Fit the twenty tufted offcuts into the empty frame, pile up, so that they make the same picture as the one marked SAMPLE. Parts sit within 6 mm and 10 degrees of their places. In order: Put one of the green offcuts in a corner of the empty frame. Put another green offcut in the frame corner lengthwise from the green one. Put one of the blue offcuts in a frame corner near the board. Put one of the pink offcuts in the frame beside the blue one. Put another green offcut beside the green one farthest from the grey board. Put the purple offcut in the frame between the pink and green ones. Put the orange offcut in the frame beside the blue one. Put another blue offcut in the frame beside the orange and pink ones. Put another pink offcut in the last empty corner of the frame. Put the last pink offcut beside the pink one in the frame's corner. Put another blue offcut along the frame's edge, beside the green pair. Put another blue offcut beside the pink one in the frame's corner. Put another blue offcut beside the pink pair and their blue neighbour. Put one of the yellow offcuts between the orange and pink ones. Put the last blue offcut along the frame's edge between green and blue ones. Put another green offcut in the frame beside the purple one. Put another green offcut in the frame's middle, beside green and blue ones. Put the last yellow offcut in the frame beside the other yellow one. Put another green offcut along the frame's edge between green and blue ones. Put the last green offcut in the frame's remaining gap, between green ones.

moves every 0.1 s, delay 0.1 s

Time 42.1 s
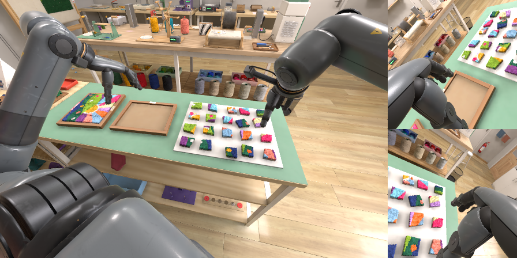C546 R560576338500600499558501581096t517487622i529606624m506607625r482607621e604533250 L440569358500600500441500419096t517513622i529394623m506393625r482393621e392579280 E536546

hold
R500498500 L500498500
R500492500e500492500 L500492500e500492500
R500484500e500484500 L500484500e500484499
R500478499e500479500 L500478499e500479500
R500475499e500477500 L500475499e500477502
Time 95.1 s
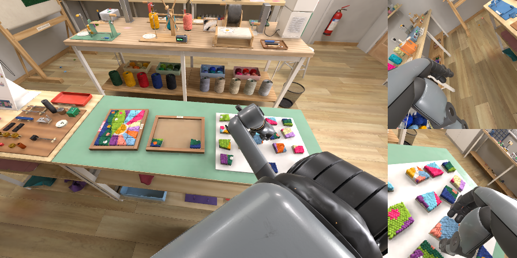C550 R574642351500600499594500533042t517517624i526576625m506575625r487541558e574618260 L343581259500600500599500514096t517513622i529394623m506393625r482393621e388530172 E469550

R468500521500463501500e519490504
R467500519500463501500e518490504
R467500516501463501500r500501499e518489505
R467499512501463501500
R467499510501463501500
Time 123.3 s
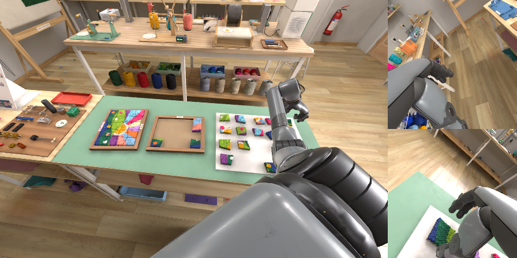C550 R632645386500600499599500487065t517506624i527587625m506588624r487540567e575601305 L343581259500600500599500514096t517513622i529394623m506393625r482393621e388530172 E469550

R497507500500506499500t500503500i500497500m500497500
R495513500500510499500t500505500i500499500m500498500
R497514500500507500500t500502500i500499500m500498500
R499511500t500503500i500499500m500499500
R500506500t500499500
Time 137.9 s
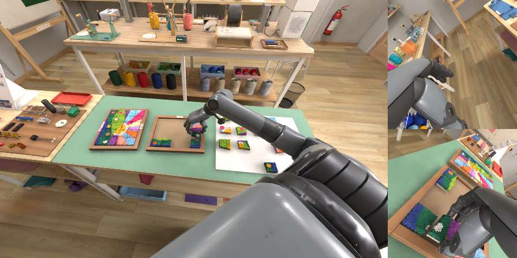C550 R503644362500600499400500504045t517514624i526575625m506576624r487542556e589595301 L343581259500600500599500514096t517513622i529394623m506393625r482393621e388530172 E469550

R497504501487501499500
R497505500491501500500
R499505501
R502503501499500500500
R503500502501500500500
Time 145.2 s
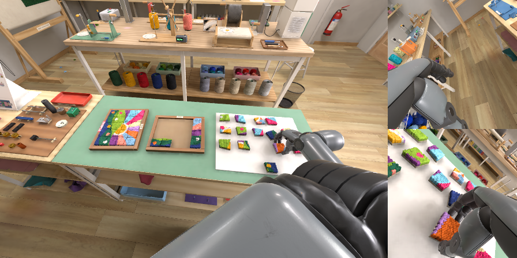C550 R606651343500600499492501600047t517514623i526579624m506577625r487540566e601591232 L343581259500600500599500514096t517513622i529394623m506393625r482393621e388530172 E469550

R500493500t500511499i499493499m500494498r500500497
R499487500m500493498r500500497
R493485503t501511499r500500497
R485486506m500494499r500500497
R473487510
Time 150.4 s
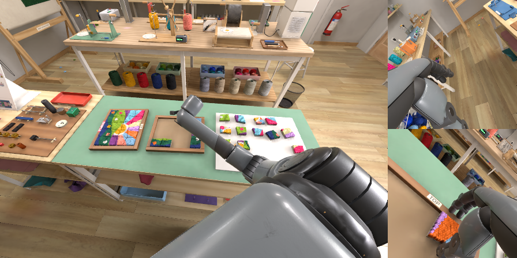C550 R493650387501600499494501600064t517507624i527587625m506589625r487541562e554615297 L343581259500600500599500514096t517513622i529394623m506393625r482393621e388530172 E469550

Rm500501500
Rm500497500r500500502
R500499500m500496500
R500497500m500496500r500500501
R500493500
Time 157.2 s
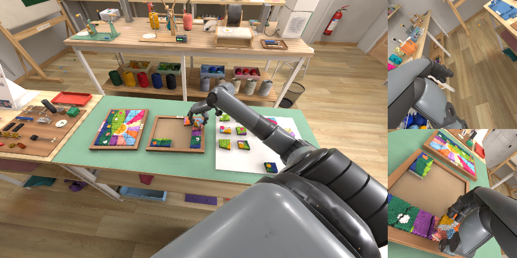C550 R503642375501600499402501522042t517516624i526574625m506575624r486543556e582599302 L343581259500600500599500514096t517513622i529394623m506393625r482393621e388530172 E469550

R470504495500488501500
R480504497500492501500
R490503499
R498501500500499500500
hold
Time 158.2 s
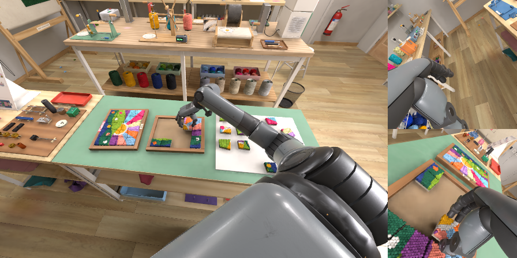C550 R491645374501600499400501504042t517516624i526574625m506575624r486543556e572600309 L343581259500600500599500514096t517513622i529394623m506393625r482393621e388530172 E469550

R503505502
R505503504
R503502503
hold
R501502501
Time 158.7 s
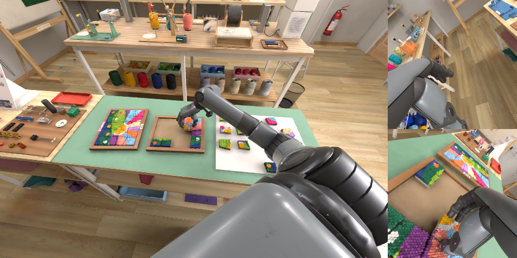C550 R492647375500600499400500504042t517517624i526574625m506575625r486543556e572600309 L343581259500600500599500514096t517513622i529394623m506393625r482393621e388530172 E469550

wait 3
Rt500505499i500497499m500497499
Rt499500500i500499500m500499500
Rt500499500i500501500m500501500
Rt500498500i500502500m500502500
Rt500498500i500502500m500502500
R501500500t500497500i500503500m500503500
Rt500492500i501510500m500508500r500498504
Rt500489500i501513500m500513500r500497506
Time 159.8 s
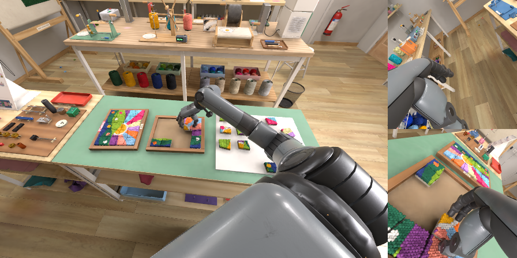C550 R493648375501600499400501504048t517514624i526578625m506579625r486543556e572600309 L343581259500600500599500514096t517513622i529394623m506393625r482393621e388530172 E469550

Ri501510500m500510500r500498507
Rt500495500m500505500r500499506
Rr500500504
Rr500500503
hold
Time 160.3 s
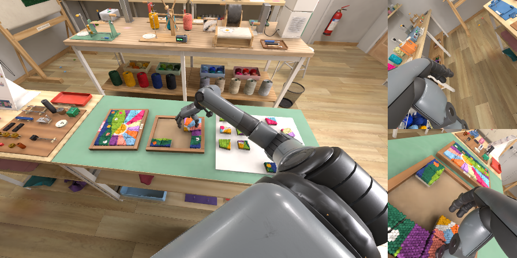C550 R493648375501600499400501504070t517503624i527590625m506590625r487540565e572600309 L343581259500600500599500514096t517513622i529394623m506393625r482393621e388530172 E469550

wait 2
R500499500
R500496500
R500491500
R503488500500502500500
R509487501500507500500
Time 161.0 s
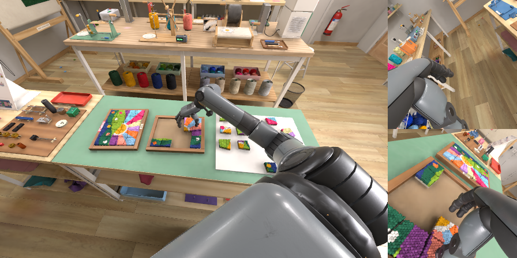C550 R493646375501600499400501504071t517503624i528590625m506590625r487540566e572600309 L343581259500600500599500514096t517513622i529394623m506393625r482393621e388530172 E469550

R518488502500513500500
R527489503500520500500
R536493503500527500500e523506473
R543497504500532500500
R547500505500535500500
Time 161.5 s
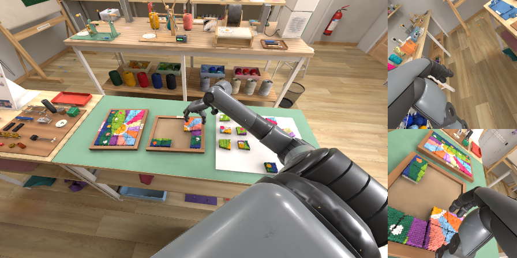C550 R505640376500600499406501535071t517503624i528590625m506590625r487540566e582600301 L343581259500600500599500514096t517513622i529394623m506393625r482393621e388530172 E469550

R548500505500536500500
R548501505500536499500
R548501506500536499500
R548501506500537499500
R548500505500537499500e493513479
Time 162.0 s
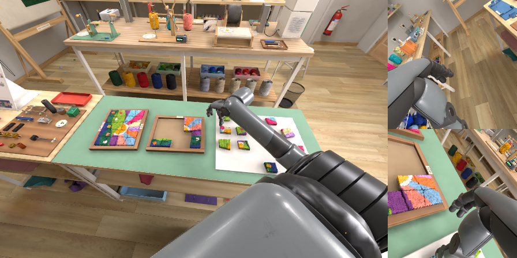C550 R531640379500600499450501586071t517503624i528590625m506590625r487540566e590605284 L343581259500600500599500514096t517513622i529394623m506393625r482393621e388530172 E469550

R548500505500536499500
R548501505500536499500
R548501506500537499500
R548501506500537499500
R548502506500536499500
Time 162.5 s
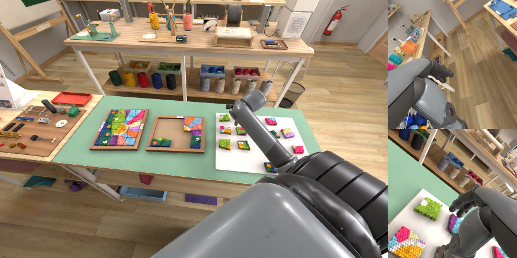C550 R558639382500600499518501598071t517503624i528590625m506590625r487540566e585611277 L343581259500600500599500514096t517513622i529394623m506393625r482393621e388530172 E469550

R548503506500536499500
R548504506499537500500e489502516
R547505505499537500500e491499520
R548505506499537499500
R548506506499536499500
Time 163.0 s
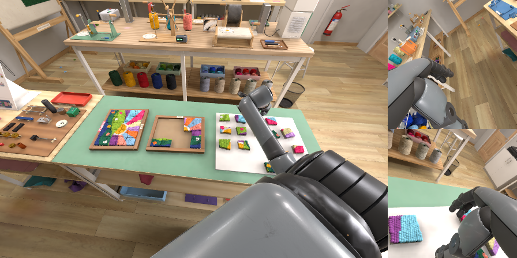C550 R585641385499600499577501563071t517503624i528590625m506590625r487540566e579612283 L343581259500600500599500514096t517513622i529394623m506393625r482393621e388530172 E469550

R544506506500534499500
R538506505500530499500
R529506503499523500500
R520506502499516500500
R512505502500509499500
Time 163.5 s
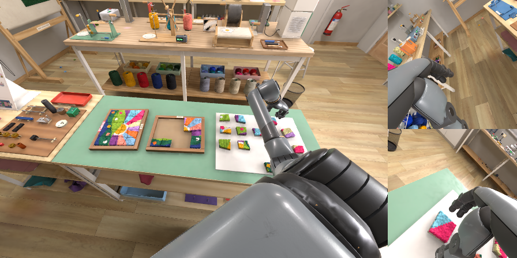C550 R608644388500600499600500509071t517503624i528590625m506590625r487540566e574608297 L343581259500600500599500514096t517513622i529394623m506393625r482393621e388530172 E469550

hold
R500500500500501500500
hold
hold
R498507500t500501500i500501500
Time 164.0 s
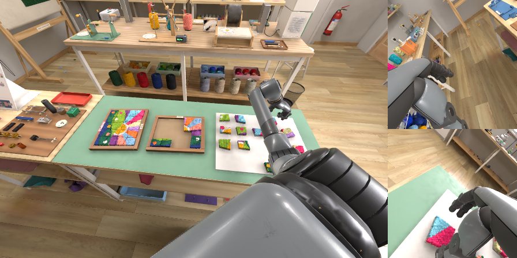C550 R611645388500600499600500500071t517503624i528590625m506590625r487540566e573607300 L343581259500600500599500514096t517513622i529394623m506393625r482393621e388530172 E469550

R497514501t500505500i500499500m500498500
R498515501t500502500
R500511500t500502500i500499500m500499500
R500506500t500505500i500497500m500497500r500500499
Rt500501500i500501500m500499500r500500501
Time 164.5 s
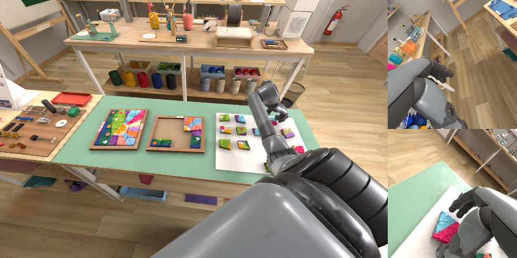C550 R610651389500600499600500501067t517506624i527589625m506589625r487540566e572607299 L343581259500600500599500514096t517513622i529394623m506393625r482393621e388530172 E469550

Rt500504500i500498500m500497500r500500499
Rt500498500m500500499r500500501
Rt500502500m500497500
Rt500507500i499494500m500493500
Rt500511500i499489500m500488500
Rt500511500i499489500m500488500
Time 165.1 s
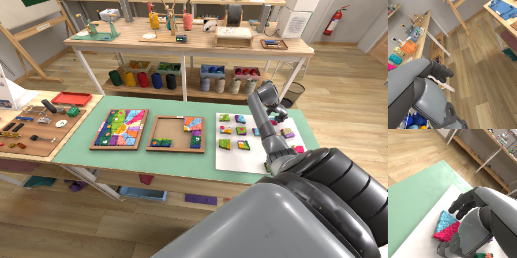C550 R610651389500600499600500501055t517512624i527584625m506582625r487540567e572607300 L343581259500600500599500514096t517513622i529394623m506393625r482393621e388530172 E469550

Rt500499500i499490500m500499500
Rt500503499i500501499m500500499r500500499
Rt501508499i500501499m500499499r500500497
Rt501513499i500500499m500496499
R500499500t501510499i500497500r500500497
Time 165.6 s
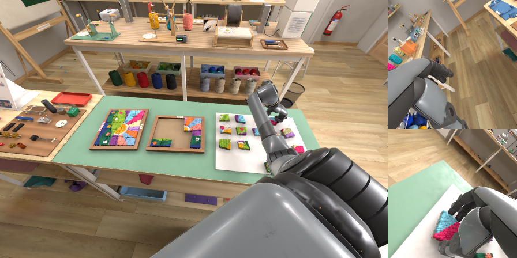C550 R610651389500600499600500501049t517515623i527581624m506579624r487540565e572607299 L343581259500600500599500514096t517513622i529394623m506393625r482393621e388530172 E469550

R500493499t500510499i500494500m500493499r500500497
R499487500500499500500r500500497
R493485500500495500500r500500497
R484486500500491500500r500500497
R472487499500484500500e504507486
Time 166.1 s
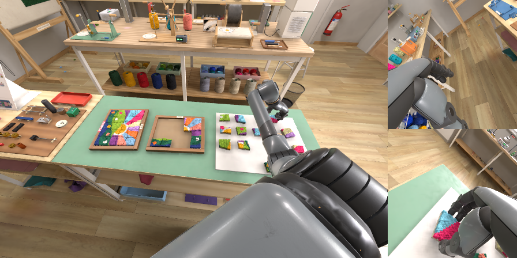C550 R608646388500600499600500506047t517515624i527580625m506578625r487541561e573608299 L343581259500600500599500514096t517513622i529394623m506393625r482393621e388530172 E469550

R462488500500478500500r500501497e505508482
R452493500500472500500e503509479
R445498500500468500500e502509479
R443500499500466501500t501511499r500501499e503507481
R442500499500466501500e503505485
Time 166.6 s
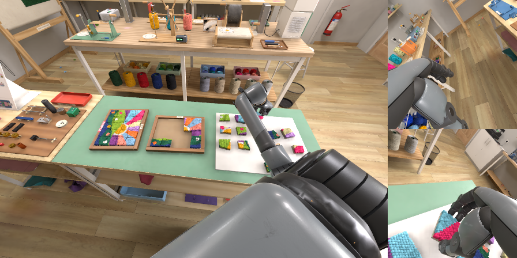C550 R583642388501600499585500553047t517515624i527580625m506578625r487542557e574612289 L343581259500600500599500514096t517513622i529394623m506393625r482393621e388530172 E469550

R442501500500466500500e503503489
R442501500500466500500e503501494
R441500500500466501500e504499498
R441500500499466501500
R442500500499466501500
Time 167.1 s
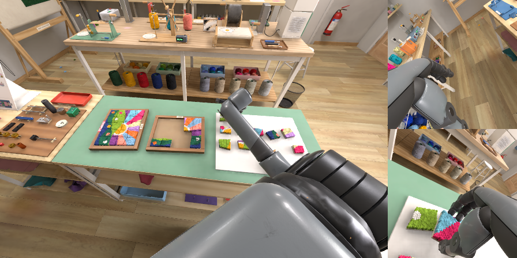C550 R551642388501600499535500594047t517515624i527580625m506578625r487542557e576613284 L343581259500600500599500514096t517513622i529394623m506393625r482393621e388530172 E469550

R442500500500465501500
R442500500500465501500
R442499501500466501500
R442499501500466501500
R442500501500466501500
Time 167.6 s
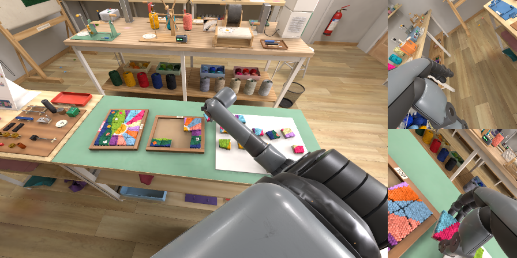C550 R518642387501600499470501595047t517515624i527580625m506578625r487542557e575611291 L343581259500600500599500514096t517513622i529394623m506393625r482393621e388530172 E469550

R443500501500466501500
R443499501500466501500
R442499501500466501500
R442499501500466501500
R442499502500466501500
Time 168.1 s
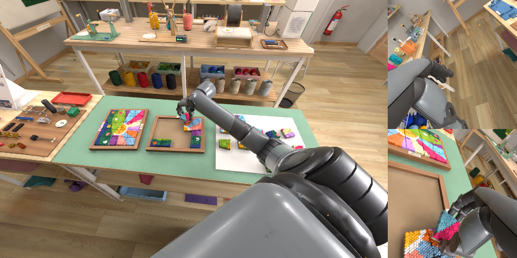C550 R486642387501600499418501557047t517515624i527580625m506578625r487542557e566605307 L343581259500600500599500514096t517513622i529394623m506393625r482393621e388530172 E469550

R443499502500467501500
R449501501500471500500
R457502501500476500500
R469503500500482501500
R480503500500488501500
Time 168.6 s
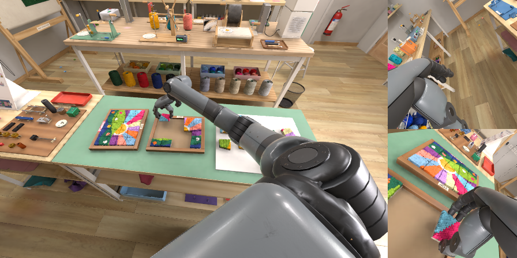C550 R459643387501600499400501506047t517515624i527580625m506578625r487542557e543594322 L343581259500600500599500514096t517513622i529394623m506393625r482393621e388530172 E469550

R491502500
R498500500500499500500
hold
hold
R501502501501499501500
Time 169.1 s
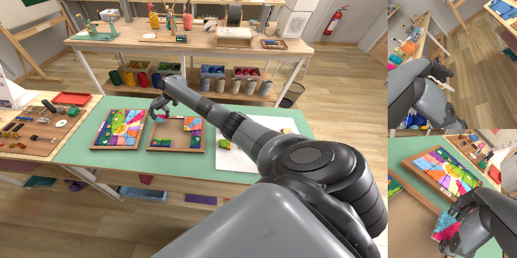C550 R455644387501600499400501498047t517515624i527580625m506578625r486542557e536591324 L343581259500600500599500514096t517513622i529394623m506393625r482393621e388530172 E469550

R502505502
R502510501500499500500
R500512501
R497509502
R497504503
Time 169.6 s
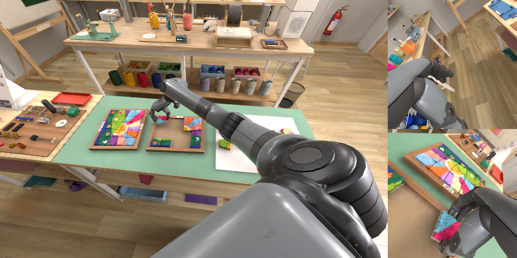C550 R455649388500600500400500496047t517515624i527580625m506578625r486542557e534591323 L343581259500600500599500514096t517513622i529394623m506393625r482393621e388530172 E469550

R498502503
R500501502
hold
hold
R500501501t501508499i500497500m500496499
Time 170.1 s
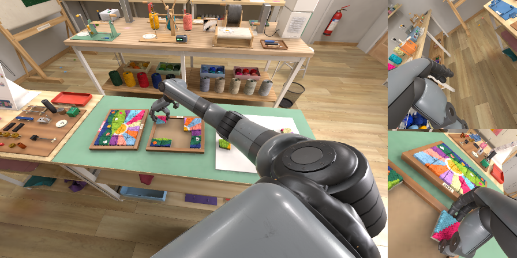C550 R455650389500600500400500496047t517515624i527580625m506578625r487542557e532590324 L343581259500600500599500514096t517513622i529394623m506393625r482393621e388530173 E469550

Rt500503500i500499500m500498500
Rt500499500i500501500m500501500
Rt500499500i500501500m500501500
Rt500498500i500502500m500502500
Rt500498500i500503500m500503500
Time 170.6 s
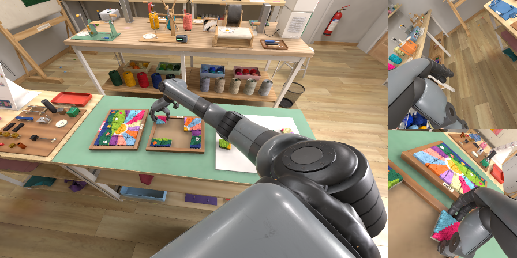C550 R455650389500600500400500496051t518513624i527581625m506579625r486542557e532590324 L343581259500600500599500514096t517513622i529394623m506393625r482393621e388530172 E469550

Rt500494500i501506500m500506500r500499502
Rt499494500m500509500r500499505
Rm500506500r500498506
Rr500499506
Rr500499505
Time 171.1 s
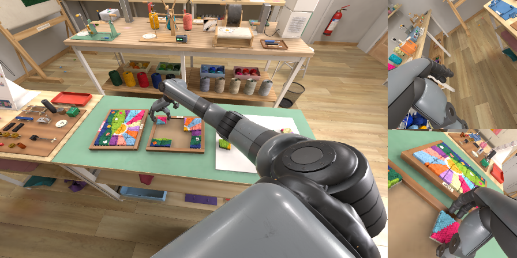C550 R455650389500600500400500496064t517507624i527587625m506588625r487540562e532590324 L343581259500600500599500514096t517513622i529394623m506393625r482393621e388530172 E469550

hold
Rr500500502
R500499500m500499500
R500497500
R500493500
R502490499
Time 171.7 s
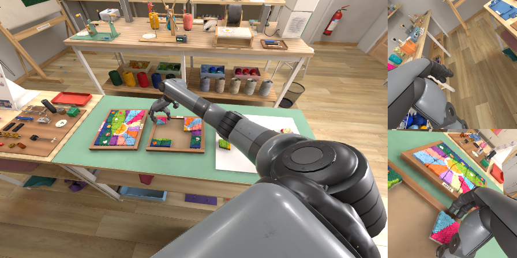C550 R455649389500600500400500496064t517506624i527587625m506587625r487540566e532590324 L343581259500600500599500514096t517513622i529394623m506393625r482393621e388530172 E469550

R509488497
R517487495500501500500
R529487493
R540488490499501500500
R550491486499502500500
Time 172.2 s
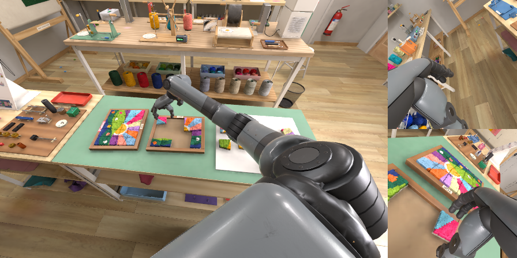C550 R462643387500600500400500497064t517506624i527587625m506587625r487540566e543593323 L343581259500600500599500514096t517513622i529394623m506393625r482393621e388530172 E469550

R557495484499502500500
R560498483500502500500
R560500483500502500500
R560501483499502500500
R560501484499502500500
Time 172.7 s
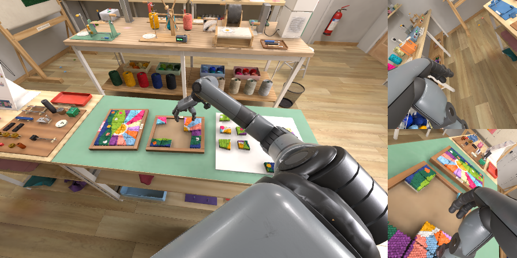C550 R493640378500600501400500501064t517506624i527587625m506587625r487540566e571597312 L343581259500600500599500514096t517513622i529394623m506393625r482393621e388530172 E469550

R560501484499502500500
R560500484499502500500
R560500484499502499500
R561501483499502499500
R561501483499502500500
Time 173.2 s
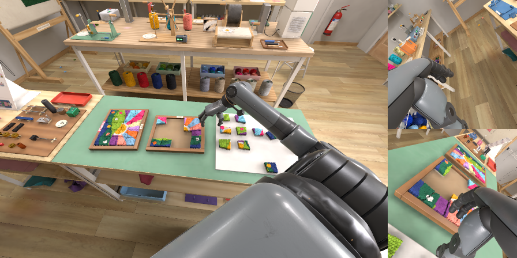C550 R526640369500600500400500506064t517506624i527587625m506587625r487540566e594594295 L343581259500600500599500514096t517513622i529394623m506393625r482393621e388530172 E469550

R561501484499502500500
R560501485499502500500
R560501484500502500500
R561501484500503500500
R561501484
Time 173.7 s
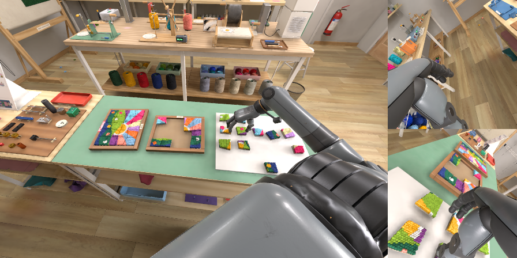C550 R559640360500600500400500510064t517506624i527587625m506587625r487540566e606589276 L343581259500600500599500514096t517513622i529394623m506393625r482393621e388530172 E469550

R560501484499502499500
R560502484499503499500
R560504484
R559506484500502500500
R559506484500502500500
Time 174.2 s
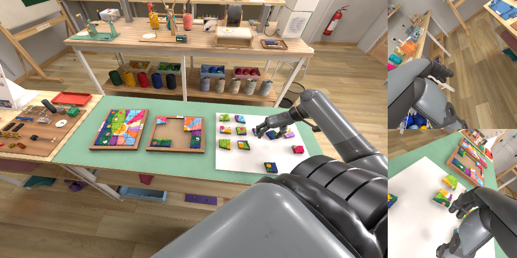C550 R593640351500600500401500514064t517506624i527587625m506587625r487540566e610586265 L343581259500600500599500514096t517513622i529394623m506393625r482393621e388530172 E469550

R559506484499502499500
R552506486499502499500
R543505489500502499500
R531505492
R521505495
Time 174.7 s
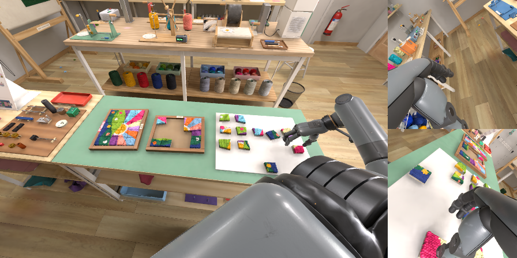C550 R622644343499600499402499518064t517506624i527587625m506587625r487540566e611583264 L343581259500600500599500514096t517513622i529394623m506393625r482393621e388530172 E469550

R510503498
R503501499
R500500500
hold
R500501500t500502500i500497500m500497500
R500507500i500499500m500499500
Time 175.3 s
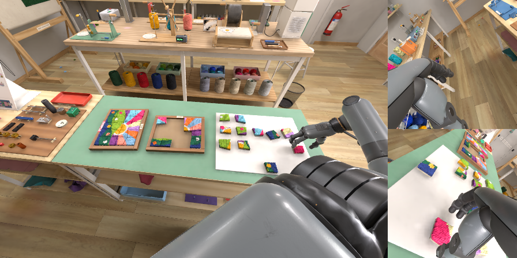C550 R628645341500600499402500518064t517506624i527587625m506587625r487540566e612583266 L343581259500600500599500514096t517513622i529394623m506393625r482393621e388530172 E469550

R500512501499499500500t500507500i500497500m500497500r500500498
R500513501t500499500i500499500m500499500r500500501
R500511500t500503500i500497500m500497500r500501500
R500507499t500499500i500499500m500499500r500500501
R500502500m500501500
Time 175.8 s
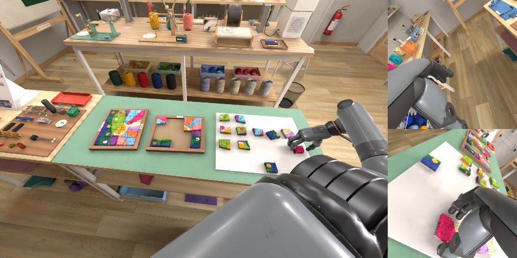C550 R628651341500600498401500517057t517510624i527584625m506584625r487541566e611584268 L343581259500600500599500514096t517513622i529394623m506393625r482393621e388530172 E469550

Rm500501500
hold
Rt500502500i500497500m500497500
Rt500508500i499492500m500491500
Rt500511500i499488500m500488500
Rt500511500i499489500m500488500
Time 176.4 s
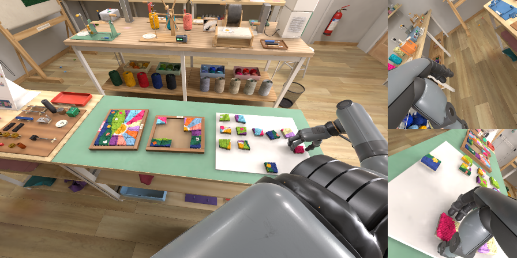C550 R628651341500600499402500517048t517514624i526579625m506579625r487540567e610584268 L343581259500600500599500514096t517513622i529394623m506393625r482393621e388530172 E469550

Rt500498500i500498500m500499500
Rt501503499m500499499
Rt501509498i500499499m500498498r500500498
Rt501513498i500496499m500496498r500500497
R500499500t500510499
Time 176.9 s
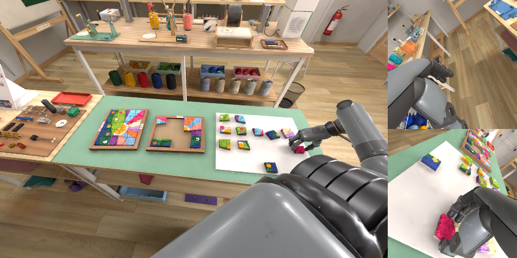C550 R628651341500600498402500517044t517515624i526575625m506576625r487540566e610584268 L343581259500600500599500514096t517513622i529394623m506393625r482393621e388530172 E469550

R500493500t500510499i499493499m500494499r500500497
R499487500r500500497
R492485502500502500500e503494491
R483485504500505500500t501511499i500495499r500500497
R472487507500508500500
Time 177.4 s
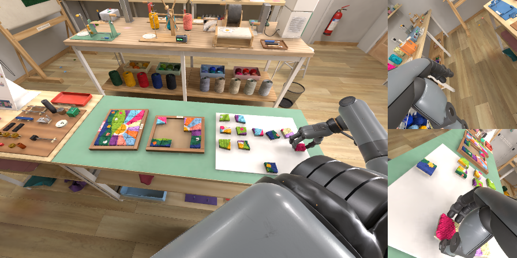C550 R626646342500600498402501520042t516516623i526574625m506575624r487540561e611583266 L343581259500600500599500514096t517513622i529394623m506393625r482393621e388530172 E469550

R461489511500510500500
R450493514500513500500r500501498
R443498516500516500500
R440500517501516501500
R440500517501516501500r500501498
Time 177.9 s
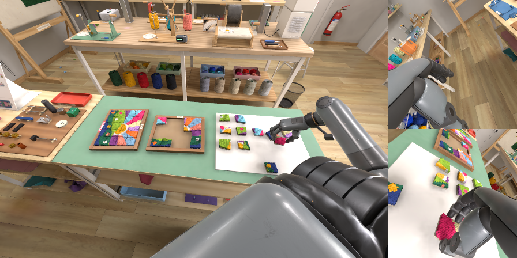C550 R600642349501600498410502543042t516516624i526575624m506575624r487541558e610586257 L343581259500600500599500514096t517513622i529394623m506393625r482393621e388530172 E469550

R440500517500517500500
R440500518500517500500
R440500518501516501500
R440500517501516501500
R440500517501516500500
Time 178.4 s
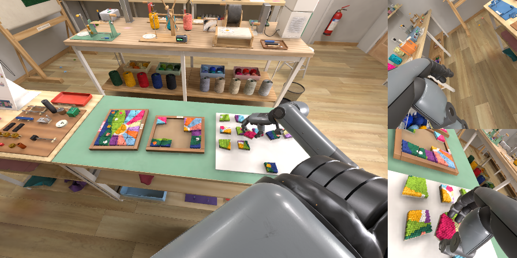C550 R567642359500600498427501568042t516516624i526575624m506575624r487542556e606593258 L343581259500600500599500514096t517513622i529394623m506393625r482393621e388530172 E469550

R440500517500517500500
R440500517500517500500
R440500518501516500500
R440500518501516500500
R441500517500517500500
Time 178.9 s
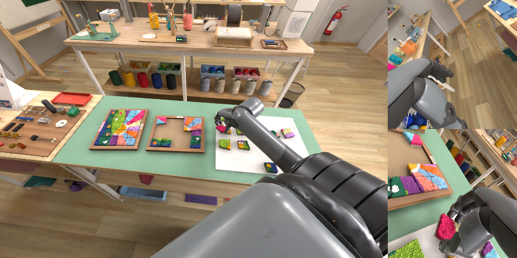C550 R533642369500600499452501588042t516516624i526575624m506575624r487542556e594605272 L343581259500600500599500514096t517513622i529394623m506393625r482393621e388530172 E469550

R441500517501517500500
R440500518501517500500
R440500518500516500500
R441500517500516500500
R441500517501516500500
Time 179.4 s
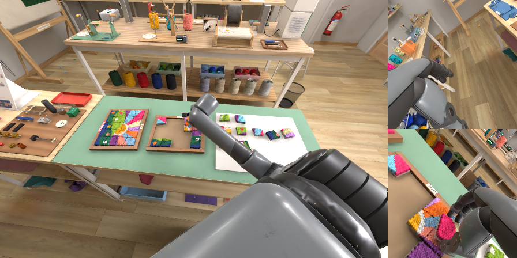C550 R500642378501600498482502598042t516516624i526575624m506575624r487542556e567615290 L343581259500600500599500514096t517513622i529394623m506393625r482393621e388530172 E469550

R442500517501516500500
R448501515501515500500
R457504512501512500500
R469505509500508500500
R480505506500505501500
